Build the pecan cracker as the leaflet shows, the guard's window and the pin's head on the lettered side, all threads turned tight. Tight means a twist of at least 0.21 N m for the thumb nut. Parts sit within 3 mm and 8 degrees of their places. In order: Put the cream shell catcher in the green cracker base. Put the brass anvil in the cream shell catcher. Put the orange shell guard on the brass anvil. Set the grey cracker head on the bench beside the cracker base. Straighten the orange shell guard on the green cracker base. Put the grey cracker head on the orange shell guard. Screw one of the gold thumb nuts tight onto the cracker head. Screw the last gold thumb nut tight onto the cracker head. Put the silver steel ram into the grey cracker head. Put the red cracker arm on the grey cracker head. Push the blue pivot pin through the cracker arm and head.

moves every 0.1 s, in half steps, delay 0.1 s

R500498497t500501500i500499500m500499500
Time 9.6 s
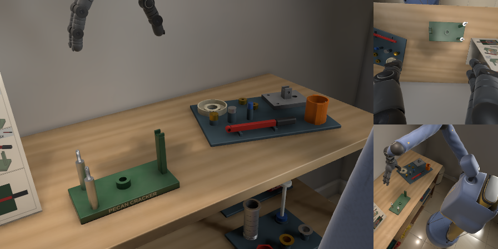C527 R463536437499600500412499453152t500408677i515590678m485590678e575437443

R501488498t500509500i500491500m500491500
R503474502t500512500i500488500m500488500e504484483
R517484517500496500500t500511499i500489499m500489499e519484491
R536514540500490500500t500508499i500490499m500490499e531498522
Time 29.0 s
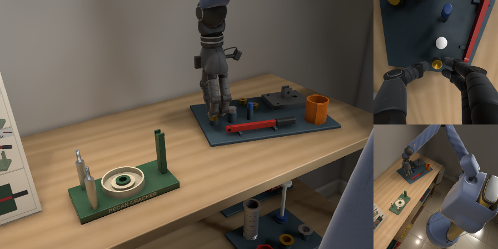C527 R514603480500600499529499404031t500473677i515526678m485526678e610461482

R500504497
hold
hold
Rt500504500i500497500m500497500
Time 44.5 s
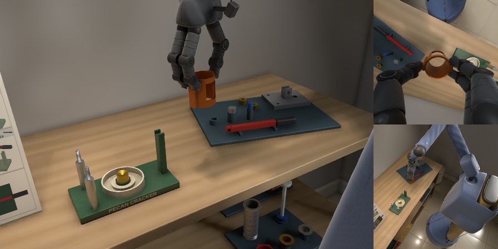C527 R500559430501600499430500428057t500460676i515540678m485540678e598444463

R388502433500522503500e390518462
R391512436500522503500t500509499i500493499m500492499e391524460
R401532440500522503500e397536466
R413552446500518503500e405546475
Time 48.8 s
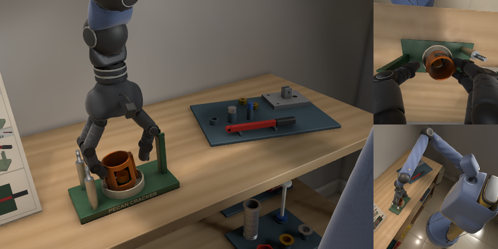C527 R462595408498600500413498451077t500451677i515549678m485551678e554469457

R500484497
R500470497e509482494
R500462497m500501500e513476492
R500462497i500498500m500497500
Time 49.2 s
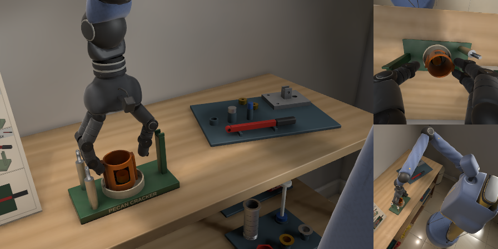C527 R461590408497600500413498451079t500451677i515552678m485552678e556466455

R501476498i500496500m500496500
hold
hold
hold
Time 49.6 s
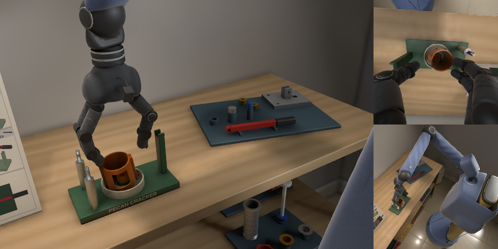C527 R461587408498600500413498451075t500451677i515549678m485549678e557464455

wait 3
R502498497
hold
R501498498
hold
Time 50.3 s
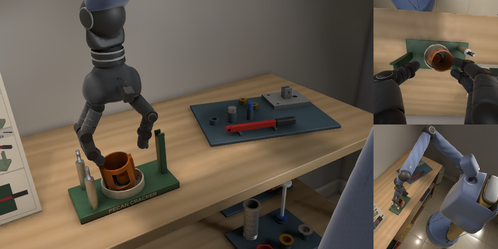C527 R462587408498600500413498451075t500451677i515549678m485549678e557464455

hold
R501480498t500508500i500492500m500492500
R503458502t500512500i500488500m500488500
R517430514t500512500i500488500m500488500
R535418530500502500500t500512500i500488500m500488500e557454509
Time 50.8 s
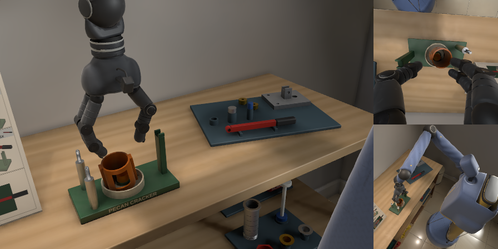C527 R464576410497600500413498451053t500462677i515538678m485538678e561460455

R561434555500506500500t500501500i500499500m500499500e580460529
R586464580498508499500t500508498i500495499m500494499e595480552
R596494592500508497500t500504500i500497500m500497500e600498566
R599512592500506497500i500496500m500495500e599508565
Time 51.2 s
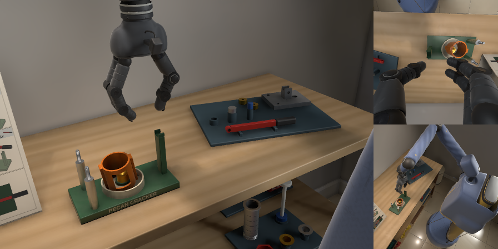C527 R480570425497600500410497456041t500469676i515533677m485533678e581454465

R599518592500508497500i500496501m500496501e599510560
R598516591501508498500t500504499i500497499m500497499e602510553
R599516589502508497500t500514496i500490498m500490498e601514547
R599516589502508497500t500499500i500498500m500499500e602516543
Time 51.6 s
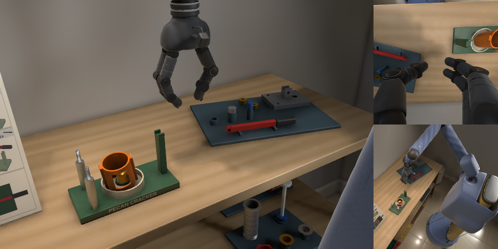C527 R502574446498600500408498461031t500474675i515528677m485527677e605456477

R598516591500508497500t500496501e603518538
R598516591500508497500e605518532
R598516591501508498500e602520525
R596514590502508497500i500501500e600520521
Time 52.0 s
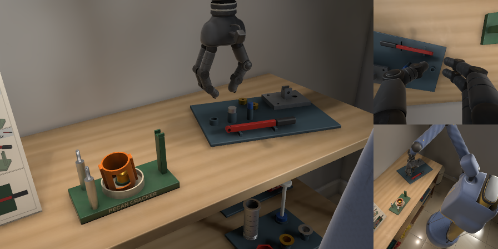C527 R527579469498600499406498467035t500470676i515528678m485528678e630460484

R596514590502508497500e598522517
R596516590501508498500e598524513
R598516591501508498500e596526509
R598516591501508498500e591528506
